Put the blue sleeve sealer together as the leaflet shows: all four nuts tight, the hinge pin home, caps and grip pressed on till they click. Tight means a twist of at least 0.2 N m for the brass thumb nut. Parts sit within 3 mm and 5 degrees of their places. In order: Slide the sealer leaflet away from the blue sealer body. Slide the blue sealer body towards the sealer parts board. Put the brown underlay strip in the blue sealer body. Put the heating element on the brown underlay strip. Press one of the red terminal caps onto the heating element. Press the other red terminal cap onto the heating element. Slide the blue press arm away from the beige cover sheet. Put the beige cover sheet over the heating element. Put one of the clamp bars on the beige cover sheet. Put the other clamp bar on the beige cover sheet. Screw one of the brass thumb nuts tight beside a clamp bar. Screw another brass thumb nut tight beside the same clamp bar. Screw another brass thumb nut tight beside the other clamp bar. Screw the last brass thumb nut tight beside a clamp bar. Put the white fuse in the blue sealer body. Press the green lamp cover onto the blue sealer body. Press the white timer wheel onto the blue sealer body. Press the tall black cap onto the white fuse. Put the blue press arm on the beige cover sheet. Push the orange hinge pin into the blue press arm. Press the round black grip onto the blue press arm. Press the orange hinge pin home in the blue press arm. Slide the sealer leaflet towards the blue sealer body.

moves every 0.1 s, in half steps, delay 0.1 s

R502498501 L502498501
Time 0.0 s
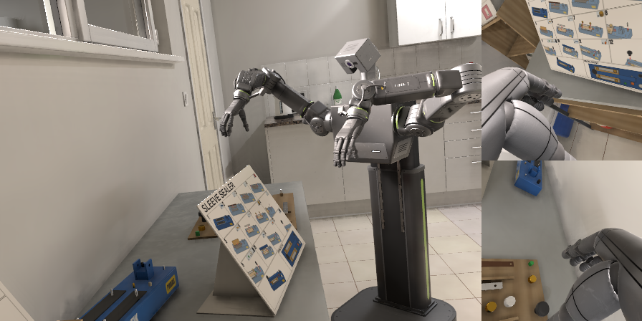C511 R491549665500600500428500431081t513490603i518589604m503590605r489590602l476588586e529508754 L569569575500600500572500569081t513510603i518411604m503410605r489410602l476412586e662526584

R502494501 L502494501
R502486501e499486497 L502486501e498486499
R504472502e499472497 L502472501e498472499
R504456502e499456497 L502456501e498456499
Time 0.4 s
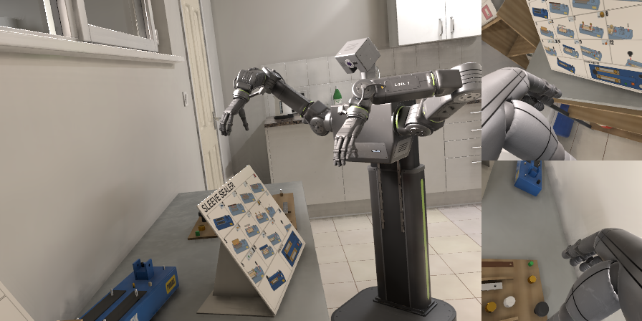C511 R491548665500600500428500431081t513490603i518589604m503590605r489590602l476588586e529508754 L569568575500600500572500569081t513510603i518411604m503410605r489410602l476412586e662525584

R503442504e499448497 L503442504e497448501
R501432503e500444496 L503432504e497444501
R502436501e500444496 L501436503e497444501
R502442501e500446496 L502442501e497448501
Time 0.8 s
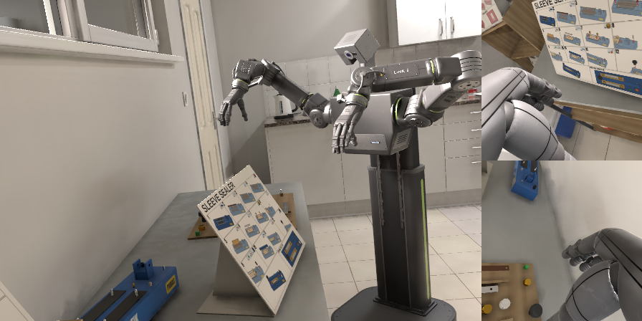C511 R491538665500600500428500431081t513490603i518589604m503590605r489590602l476588586e530500754 L569558576500600500572500569081t513510603i518411604m503410605r489410602l476412586e662517584

R502450501e499450497 L502452501e498450499
R502450501e499450497 L502452501e498452499
R502450501e499450497 L502450501e498450499
R502450501e499450497 L502448501e498450499
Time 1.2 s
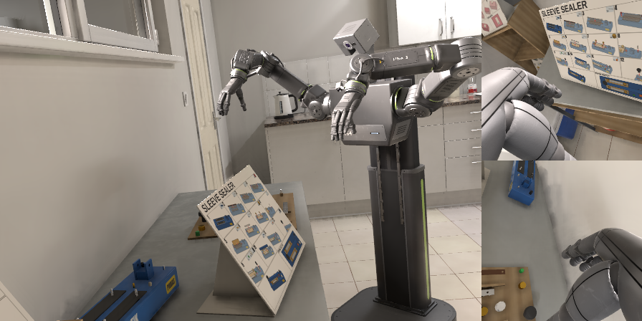C511 R491529665500600500428500431081t513490603i518589604m503590605r489590602l476588586e530491754 L569549575500600500572500569081t513510603i518411604m503410605r489410602l476412586e662508584

R502450501e499450497 L502448501e498450499
R504450502e499450497 L502450501e498450499
R504448502e499450497 L502448501e498450499
R504450502e499450497 L504450502e498450499
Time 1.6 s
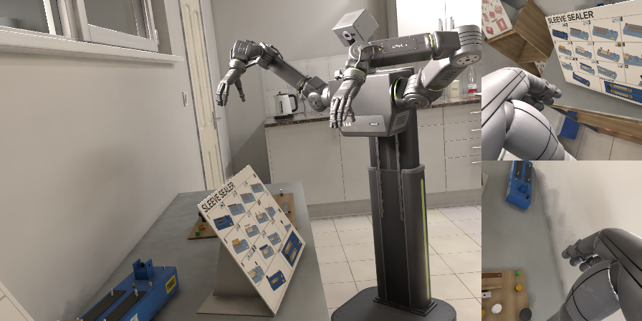C511 R491520665500600500428500431081t513490603i518589604m503590605r489590602l476588586e530482754 L569540575500600500572500569081t513510603i518411604m503410605r489410602l476412586e662499584

R502452501e498450499 L504452502e498452499
R501460503e496452498 L504462502e499454497
R501474503e496466498 L502474501e496466498
hold
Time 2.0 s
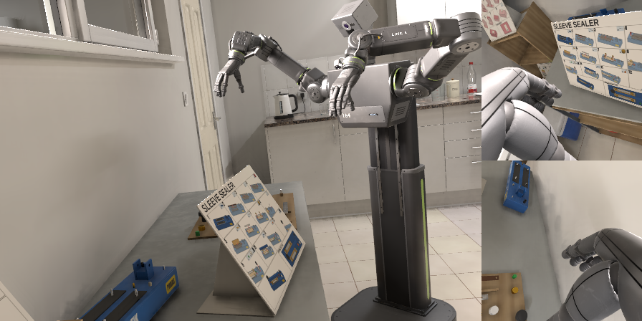C511 R491513665500600500428500431081t513490603i518589604m503590605r489590602l476588586e530473754 L569532575500600500572500569081t513510603i518411604m503410605r489410602l476412586e662490584

hold
hold
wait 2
Lm500501500
Li498500500m500513500r500507501l500501501
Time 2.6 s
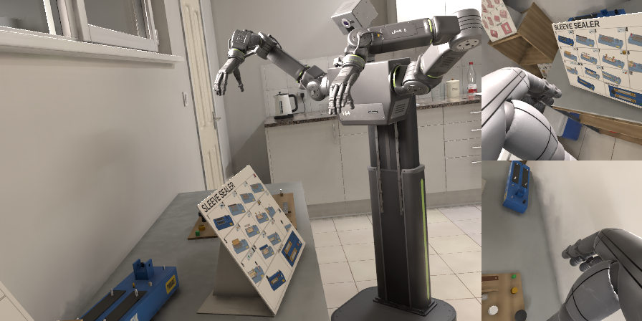C511 R491512665500600500428500431081t513490603i518589604m503590605r489590602l476588586e529471754 L569532575500600500572500569081t513510603i518411604m503410605r489410602l476412586e662488584

Li497500500m500540488r500532497l501517506
Li496500500m501547471r501553476l505544499
Li497500500m502537460r502548460l506553476
Li498500500m502516468r502525458l504537460
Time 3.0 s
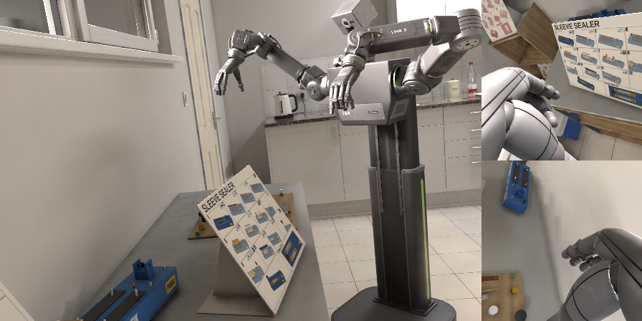C511 R491512665500600500428500431081t513490603i518589604m503590605r489590602l476588586e529471754 L569532575500600500572500569065t513510603i514411604m504454587r491453591l479442591e662488584

Lr501505474
Lr500500492l500499485
Lr500500498l500499496
Rm500499500 Lr500500498
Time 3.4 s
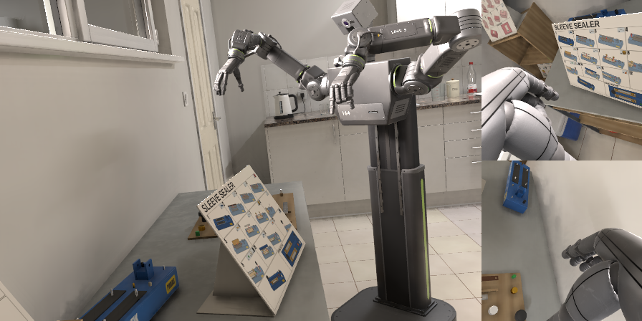C511 R491512665500600500428500431081t513490603i518589604m503590605r489590602l476588586e529471754 L569532575500600500572500569061t513511603i513411604m505463563r491467557l482467552e662488584

Ri498500500m500487500r500493501l500499501 Lr500500498l500500498
Ri497500500m500460488r500468497l501483506
Ri496500500m501453471r501447476l505456499
Ri497500500m502463460r502454458l506447476
Ri498500500m502483468r502475461l504463460 Ll501500500
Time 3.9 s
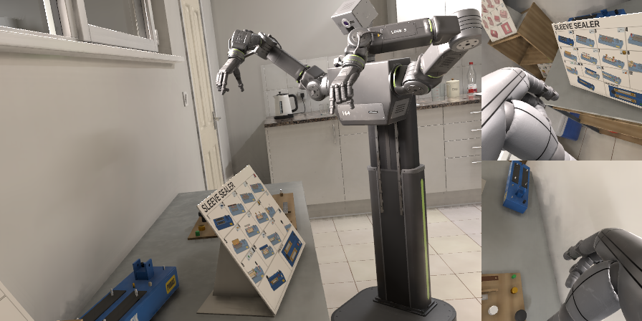C511 R491512665500600500428500431065t513490603i514589604m504546587r491547591l479557591e529471754 L569532575500600500572500569061t513511603i513411604m505463563r491467556l482467550e662488584

Rr500495477
Rr500499493l500501485
Rm500500498r500500495l501501495
Rt500505501i500495501 L504500502498504499500t500495501i500505501
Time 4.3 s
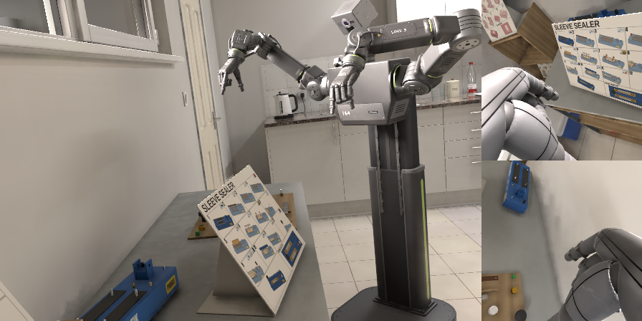C511 R491512665500600500428500431061t513489603i513589604m505536563r491533559l482533552e529471754 L569532575500600500572500569061t513511603i513411604m505463563r491467556l482467550e662488584

L505502503496510500500
Rt500505501l500500499 L510504503493520501500
Rt500506499i500494498 L515504501489528499500t500495499i500506498
Rt500506497i500493495 L518504500487534498500t500494497i500507495
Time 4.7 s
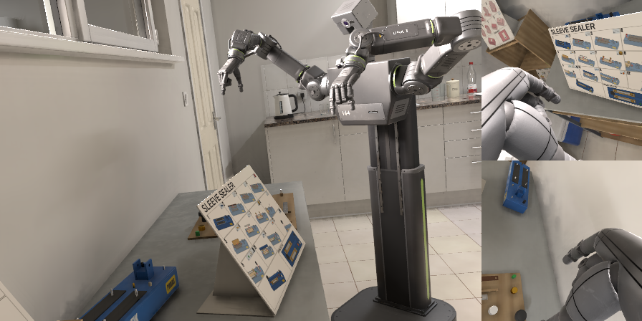C511 R491512665500600500428500431053t513495604i513584605m505537562r492534556l482533550e529471754 L570532575500600497577502564053t513506604i513416605m505463563r491467556l482467550e663489584

Rt500506495i500494494 L518506500486536497500t500494495i500506494
Rt500504494i500496494 L517506502487536498500t500495494i500504494
Rt499504494i499496494 L517506502487536498500t500495494i500504494
Rt499505493i499496494 L517506502487538498500t500494493i500504494
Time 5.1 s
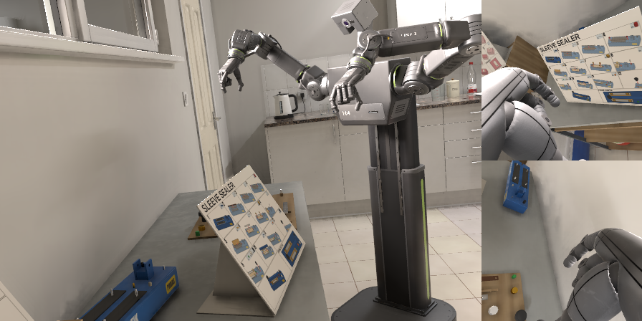C511 R491512665500600500428500431041t513502599i513575598m505537562r492534556l482533550e529471754 L573533575500599489589505546041t513498599i513425598m505463563r491467556l482467550e668492583

Rt500505493i500496494 L520506501486538497500t500494493i500504494
Rt500505495i500496496 L520506501486538497500t500495495i500504496
Rt501504497i501495498 L520506501486536497500t500496497i500505498e526514502
Rt500505498i500495499 L518506500487536498500t500495499i500505500e523512503
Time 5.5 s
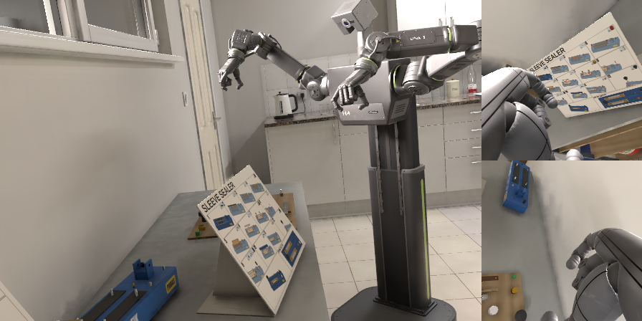C511 R491512665500600500428500431032t513509592i513569592m505537562r492534556l482533550e529471754 L576534575498598481597507524031t513491592i513431592m505463563r491467556l482467550e673496583

Ri501495500 L517506502487536498500i500505500
Rt500505499i500495500 L517506502487536498500t500494500i500505500
Rt501504500i501495500 L517506502486536497500i500505500
Ri501495500 L518506500486538497500i501505500
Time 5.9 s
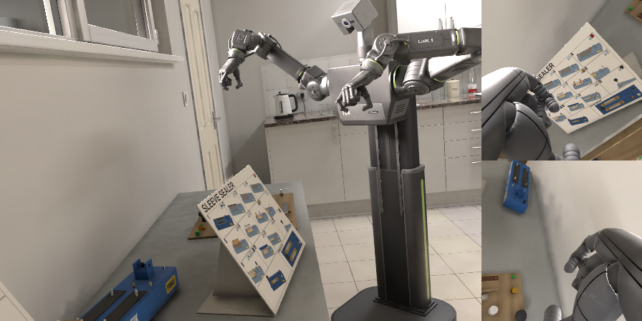C511 R491512665500600500428500431024t513514590i513563591m505537562r492534556l482533550e529471754 L578536574494596474600506502023t513485591i513437592m505463563r491467556l482467550e678499583

Rt501503500i501495500 L520506501487538498500i501505500
Rt500502500i500495500 L520506501487536498500t501499500i501505500
Rt500503500i500495500 L519506503487536498500t501498499i501505500
Rt500504500i500495500 L517508502486536497500t501496499i500505500
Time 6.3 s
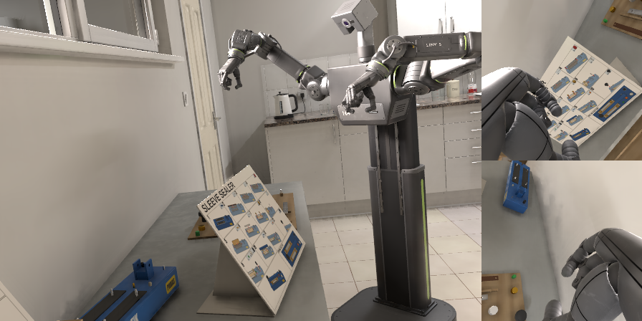C511 R491512665500600500428500431017t514517590i514557591m505537562r492534556l482533550e529471754 L581537574489594468598505479017t514483591i515443592m505463563r491467556l482467550e682502583

Rt501504500i501495500 L518508500486538497500t500496500i500505500
Rt501504500i501495500 L518506500487538498500t500496500i500505500
Rt501504500i501495500 L518506500487538498500t500496500i500505500
Rt500504500i500496500 L518506500487536498500t501496500i501504500
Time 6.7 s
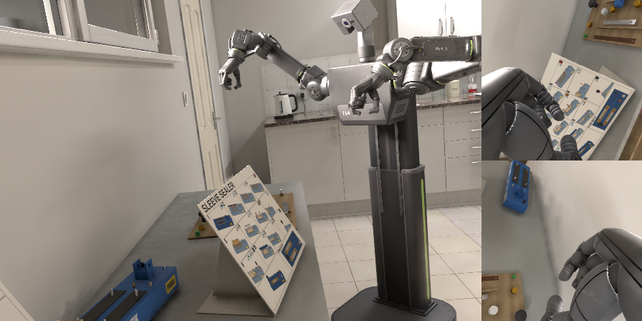C511 R491512665500600500428500431010t514522590i515551592m505537562r492534556l482533550e529471754 L584538574482591464590501457010t514478591i515449592m505463563r491467556l482467550e685506584

Rt500504500 L518506500486536497500t500496500
Rt500504500 L520506501486536497500t500496500
Rt500504500 L520506501486536497500t500496500e512504504
Rt500504500 L520508501487536498500t500496500
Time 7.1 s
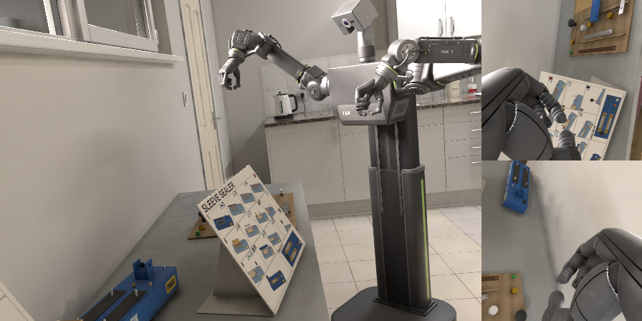C511 R491512665500600500428500431003t515526591i515548592m505536562r492534556l482533550e529471754 L586539573475588461579495439004t514473591i516452592m505463563r491467556l482467550e687508584

Rt500504500 L518506500487538498500t500496500
Rt500502498i500496498r500500499 L518506500487538498500t500498498i500504498m500500499r500499499l500500499
Rt500501500i500499500 L518506500486536497500t500499500i499500500m500501500r500499500
Rt500502499i500498499 L518508500486536497500t500499500
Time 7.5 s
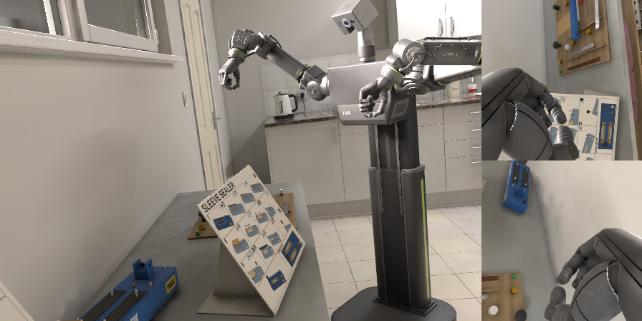C511 R491512665500600500428500431000t515530590i516547591m505536562r492534556l482533550e529471754 L589540573467586460563489423000t514470590i516454591m505463562r491466555l482467550e688509585

Rt501506498i501495498m500500498r500500498l500500498 L518506500486536497500i500498501
Rt500501501i500501501m500500501r500501500l500499500 L516504499487534498500
Rt500499501m500500501r500500501l500500501 L515504501489528499500
Rr500500501l500500501 L511504501492520498500
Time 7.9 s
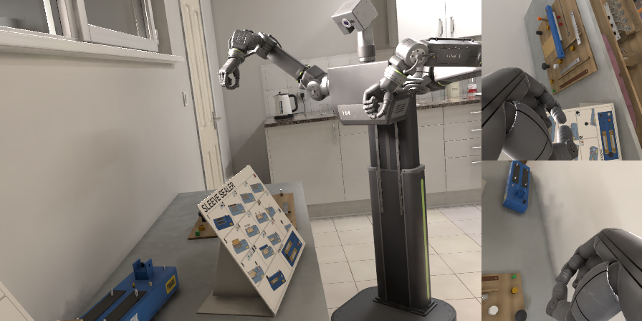C511 R491512665500600500428500431000t515533590i516545591m505536562r492534555l482533549e529471754 L592542573459583461546482413000t515469590i516452592m505464563r491466556l482467550e689510585

hold
Lm500499500
hold
L501498503500500500500
hold
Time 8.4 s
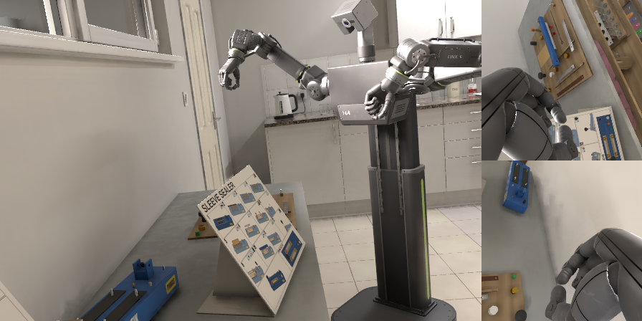C511 R491512665500600500428500431000t515531590i516548592m505536563r492534555l482533550e529471754 L592542573457582462540479411000t515469590i516452592m505463563r491466556l482467550e689511585

hold
hold
R503498504 L503498504
hold
hold
R503498504
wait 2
E492507
E472523
E450542
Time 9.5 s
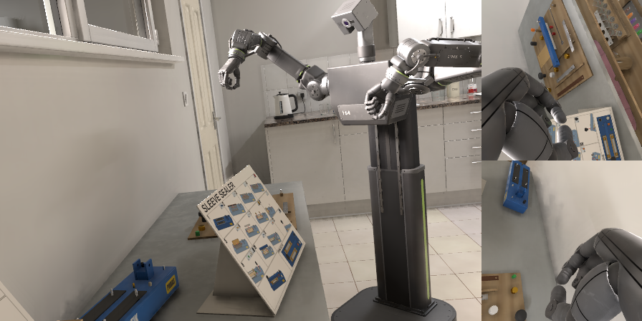C511 R491512665500600500428500431000t515531590i516548592m505536563r492534555l482533550e530471754 L593542573457582462540479411000t515469590i516452592m505463563r491466556l482467550e689511585

E441549
E454538
hold
hold
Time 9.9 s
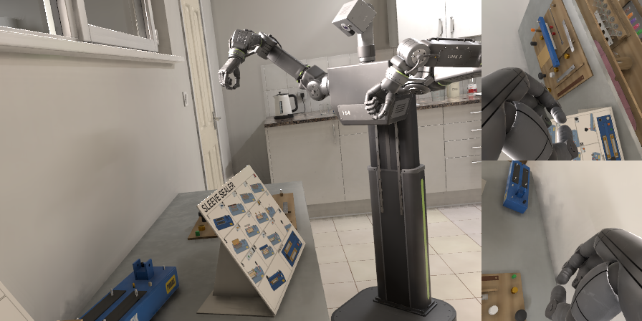C511 R491512665500600500428500431000t515531590i516548592m505536563r492534555l482533550e530471754 L593542573457582462540479411000t515469590i516452592m505463563r491466556l482467550e689511585

hold
hold
L502498502
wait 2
Rt500497503i499504504m500500503
Rt500487511i498516512m499502515r500497508l500500502
Rt500472515i500530514m498518534r499508532l501499519
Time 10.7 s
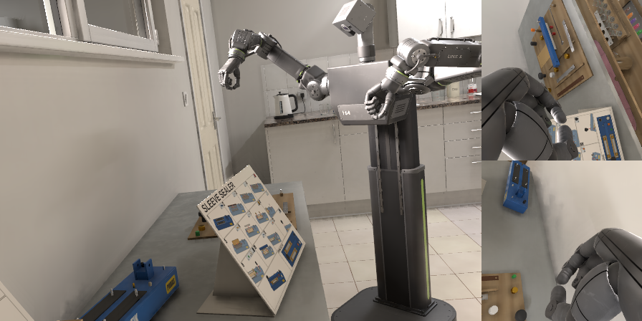C511 R491512665500600500428500431000t515531591i515548593m505536563r492534555l482533550e530471754 L593542573457582462540479411000t515469590i516452592m505463563r491466556l482467550e689511585

Rt499465510i502533508m497545538r498537546l498517538
Rt499471503i502523501m499545527r498552538l493546536
Rt498483498i503513497m500533509r499546516l493551519
Ri502506498m501518501r500523501l496539500
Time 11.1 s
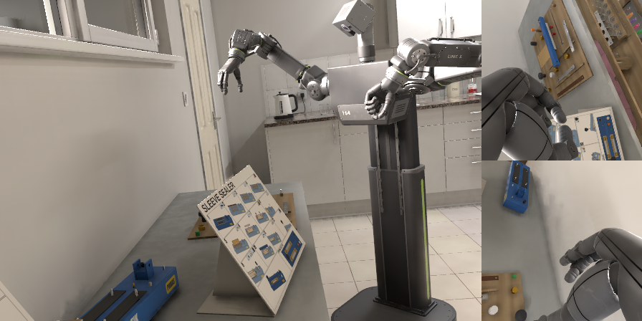C511 R491512665500600500428500431068t514497605i516583606m503572605r490561602l480547587e530471754 L593542573457582462540479411000t515469590i516452592m505463563r491466556l482467550e689511585

Rr500513498l500516495
Rl501506497
Rl500504498
R498498508498502500500
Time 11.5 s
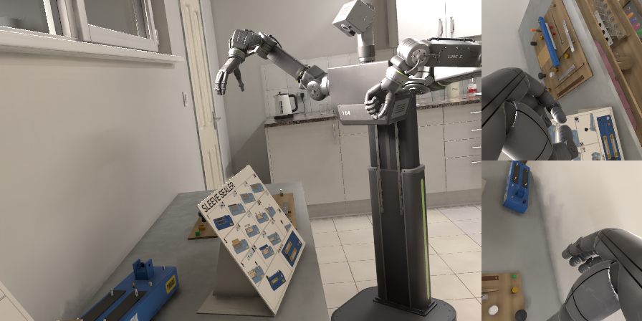C511 R491512665500600500428500431081t513490603i518589604m504589606r490589602l476585587e530471754 L593542573457582462540479411000t515469590i516452592m505463563r491466556l482467550e689511585

R487498524496510499500l500502499
R473500551493522496500
R456504581489536494500e511520552
R444512607482550488500e516532569
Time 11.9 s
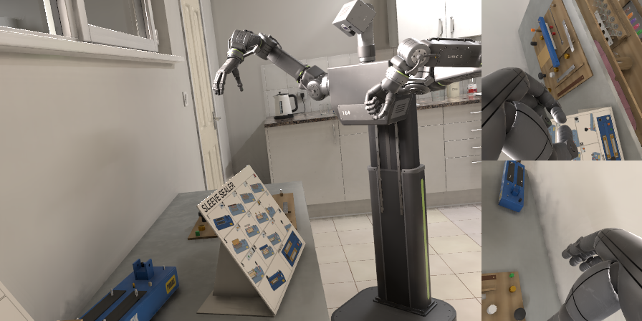C511 R489512668501600498424500434081t513490603i518589604m504590606r490590602l476588586e530472757 L593542573457582462540479411000t515469590i516452592m505463563r491466556l482467550e689511585

R440524626477560485500e519544582
R442544635472566478500e515566591
R450568628469570473500e511584590
R462592610466568466500e504602579
